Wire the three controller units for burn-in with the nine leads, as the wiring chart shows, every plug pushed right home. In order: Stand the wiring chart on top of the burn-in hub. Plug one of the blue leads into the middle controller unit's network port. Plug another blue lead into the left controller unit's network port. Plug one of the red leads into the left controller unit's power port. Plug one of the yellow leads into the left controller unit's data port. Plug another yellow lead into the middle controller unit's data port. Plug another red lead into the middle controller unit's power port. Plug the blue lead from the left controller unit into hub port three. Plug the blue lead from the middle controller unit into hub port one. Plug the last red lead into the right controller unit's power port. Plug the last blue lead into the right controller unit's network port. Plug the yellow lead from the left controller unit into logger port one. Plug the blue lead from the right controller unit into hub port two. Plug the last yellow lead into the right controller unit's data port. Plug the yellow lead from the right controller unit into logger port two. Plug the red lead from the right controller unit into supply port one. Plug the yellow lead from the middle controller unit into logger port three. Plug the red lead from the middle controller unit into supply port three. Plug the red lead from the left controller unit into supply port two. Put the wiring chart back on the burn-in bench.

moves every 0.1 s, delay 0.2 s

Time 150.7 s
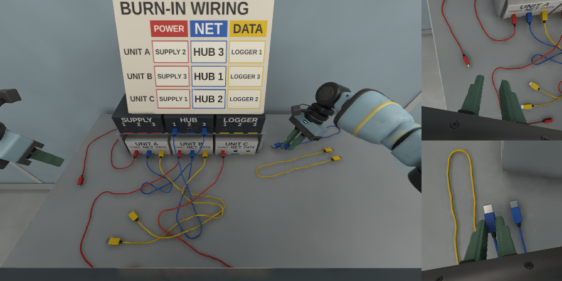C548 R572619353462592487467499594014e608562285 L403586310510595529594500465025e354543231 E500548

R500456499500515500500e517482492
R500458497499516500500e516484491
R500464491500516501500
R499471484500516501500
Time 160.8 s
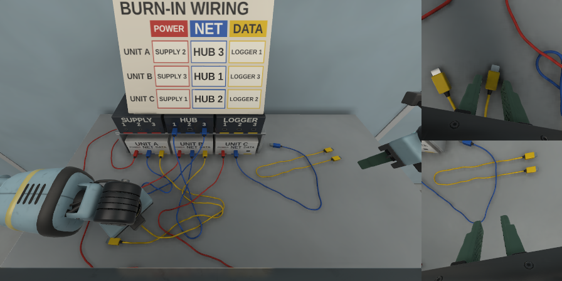C548 R596586309489595529594500534028e645542231 L441633292476595520564501576030e380567274 E500548

L500502500500500500470
hold
hold
hold
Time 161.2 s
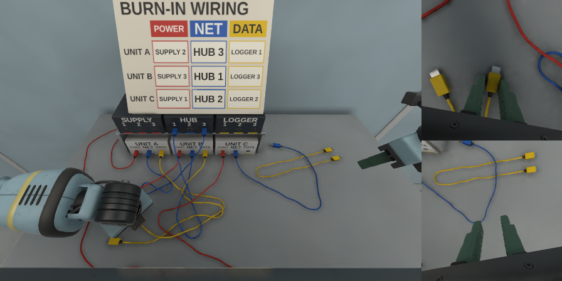C548 R596586309490595529594500534028e645542231 L441633292476595520564501576016e380567274 E500548

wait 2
L500499501
L501494501e499494502
L503484502500502500500e500489505
L507476504500504500500
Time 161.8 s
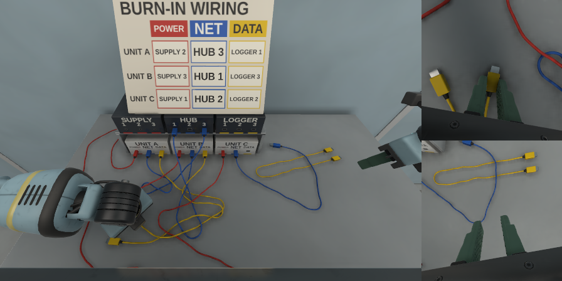C548 R596586309489595529594500534028e645542231 L441632292476595520564500576016e380566274 E500548

L511470507500506500500
L516465510500508500500
L520463512500509500500
L521462513500510500500e516480518
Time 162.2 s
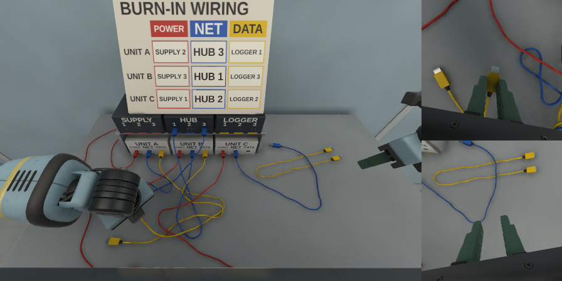C548 R596586309490595529594500534028e645542231 L446619295478595522571500570016e382560279 E500548

L522462513500511500500e516476518
L522463513499511500500e517466518
L523465514500510500500e518467516
L525469516500510500500e521476514
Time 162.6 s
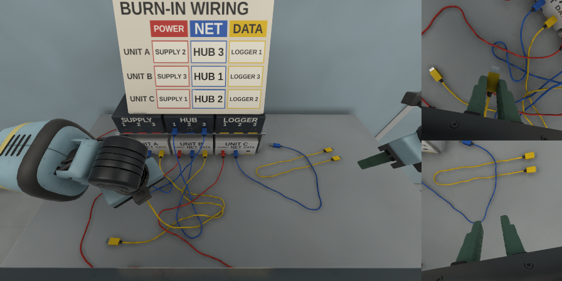C548 R596586309490595529594500534028e645542231 L456602301482595525582500558016e389549287 E500548

L529477518500511500500
L533485520500511500500
L538492522500511500500
L540498524500511500500
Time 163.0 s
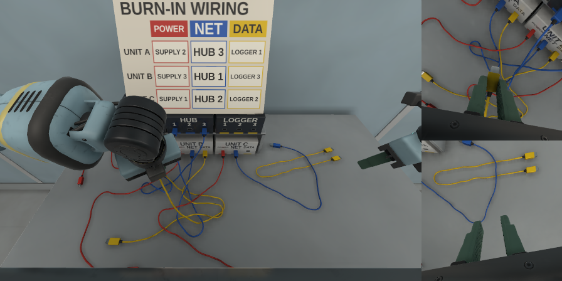C548 R596586309490595529594500534028e645542231 L469592309486595527590500544016e400541293 E500548

L541500525501511500500
L541500525501511500500e535497511
L541500525500511500500e535496509
L540500526500511499500e534498507
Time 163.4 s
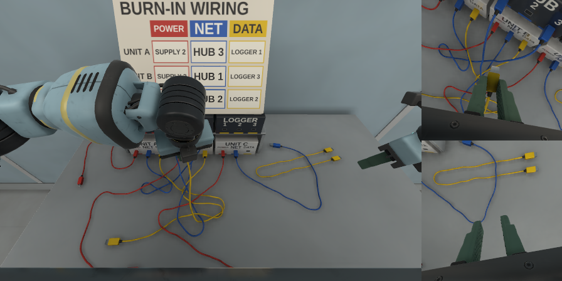C548 R596586309490595529594500534028e645542231 L487591320491595529596501528016e415540299 E500548

L539503525501511499500
L536508523501511500500
L531513522501510500500
L523517520501509499500e521514500
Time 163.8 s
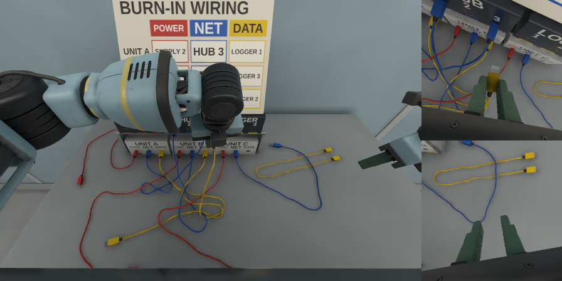C548 R596586309490595529594500534028e645542230 L504592331496595530599501511016e431541301 E500548

L514517518501507499500e513514499
L507514516500504500500
L502510511500502500500
L500505507
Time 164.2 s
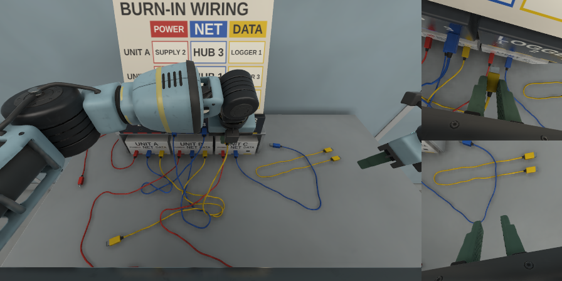C548 R596587309490595529594500534028e645542231 L511600339499595530600500501016e438546302 E500548

hold
hold
L500500500
hold
L500500501
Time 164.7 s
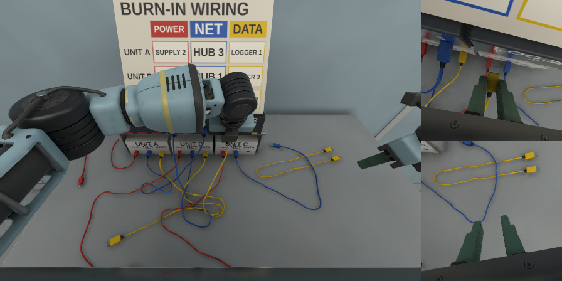C548 R596586309489595529594500534028e645542231 L511601341500595531600500500016e438547301 E500548

L499500502
L498499503
L497499506
L497499509
L498499510
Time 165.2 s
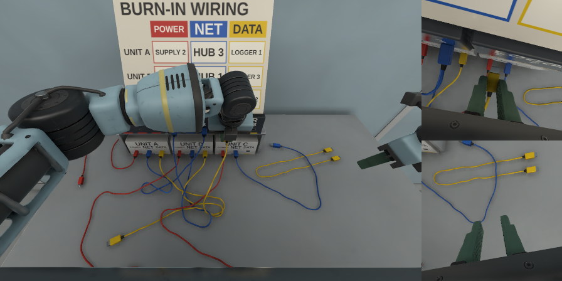C548 R596586309489595529594500534028e645542231 L510601343500595531600500500016e438547302 E500548

L499499509
L500499509
L500500510
L500500511
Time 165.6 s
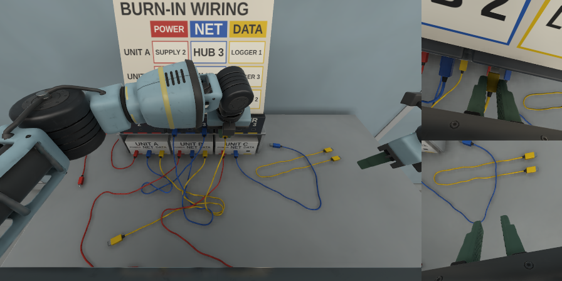C548 R596586309490595529594500534028e645542231 L510601347500595530600500500016e439547302 E500548

L500500513501500499500
L500500512
L500500512
hold
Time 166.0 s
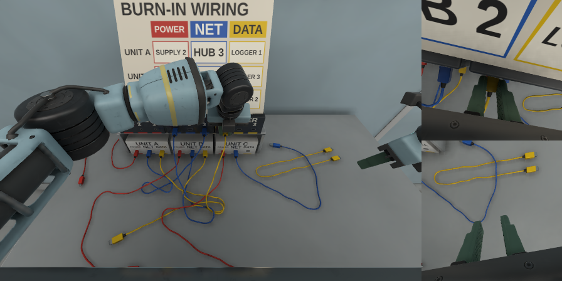C548 R596586310490595530594500534028e645542231 L510601349500596528600500500016e440547302 E500548

hold
hold
hold
L500500507
L500500505
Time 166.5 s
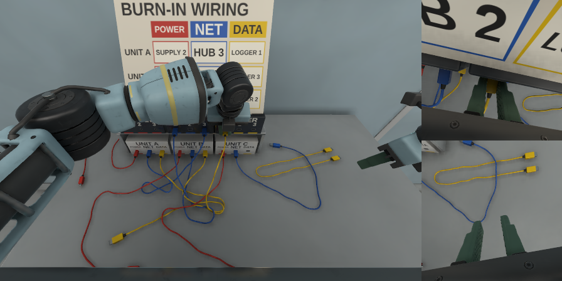C548 R596586310490595530594500534028e645542231 L510601349500596528600500500016e441547302 E500548

hold
L500500505502500500515
L500500505501500500514
hold
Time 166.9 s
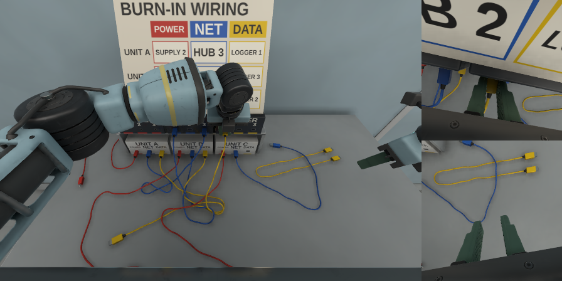C548 R596586310490595529594500534028e645542231 L510601349500596529600500500017e440547302 E500548

hold
hold
hold
R498501505500497500500 L500496497
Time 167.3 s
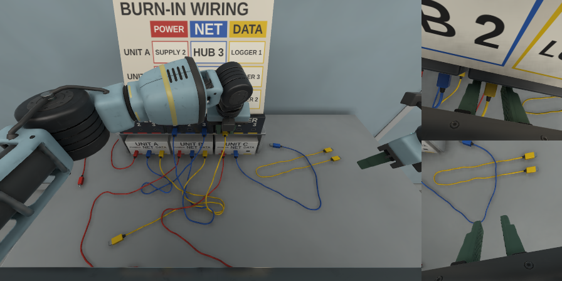C548 R596587309489595529594500534028e645542231 L510601350500595530600500500030e440547301 E500548

R495502511501495500500 L500491494
R490503521502491501500 L498485490
R486504529502487501500 L494481486500501500500
R483505537503484501500 L486481484500502500500e479487501
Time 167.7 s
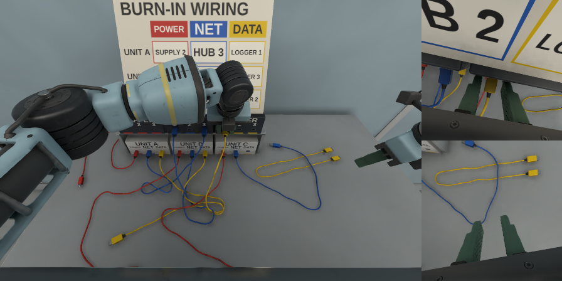C548 R594587313488595530592500539028e644543236 L510598348500595530600500500030e438545302 E500548

R480505542503481502500e487509539 L476484483500502500500
R479505543503480502500 L465490484500503500500
R480506543504481502500 L456494485500504500500
R481513540503481503500 L451499485499505500500
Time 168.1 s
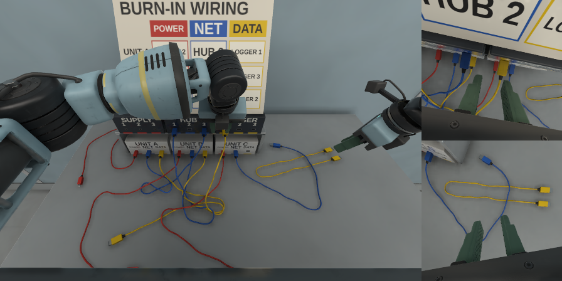C548 R587589330477593528579501562028e638547252 L502590340501595531600500497030e425541301 E500548

R483518537503481503500 L450499485499505500500
R485526532503481503500 L449499485499504501500e448499481
R487532528503481503500 L449499485500504501500e451497478
R489536524502482503500 L449499485500505500500e451499473
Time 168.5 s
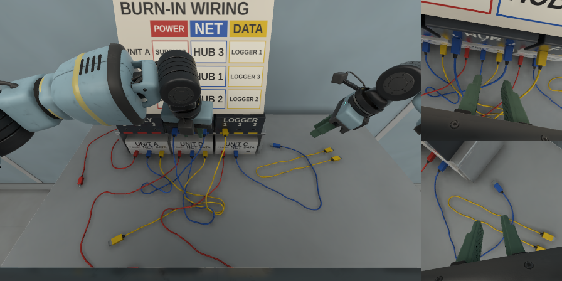C548 R579596347465590524557501582028e629554267 L481589333504595530599499490030e402541294 E500548

R489536522502483503500 L450499485499505500500
R491534518502485502500 L450498485499504500500
R493533513501488502500 L450500485499504500500
R495526508501491502500 L450499485500505500500
